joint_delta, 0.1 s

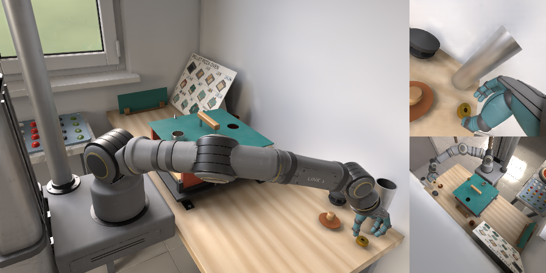R joints -124 -73 -131 48 -48 38 -1, 603 -356 46, 0 0 -100, 94 -35 0, 42, tips 13 12 104, 18 66 105, 4 67 105. Torso joints 515. Base. Camera -42 -590 601, 45 75 -48, 87 -50 4

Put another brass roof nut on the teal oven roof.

R498483494498494485501499t500500500i500500500m500500500 B500500500
